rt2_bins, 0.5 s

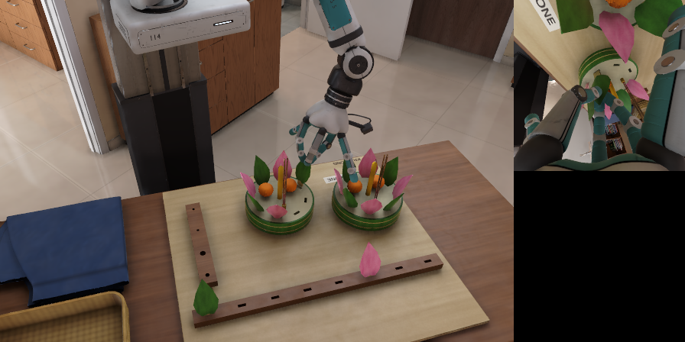R 525 192 135, 5 -42 -90, 14 -89 43, 4, tips 0 -7 147, 113 -37 129, 7 9 147, -7 10 147, -111 -36 131. Base. Camera 1191 -288 818, -67 34 -67, 46 89 -1

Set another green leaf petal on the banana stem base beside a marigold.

0 128 126 118 128 126 128 255 128 128 128 128 128 128 128 128 128 128 128 128 128 128 128 128 128 128
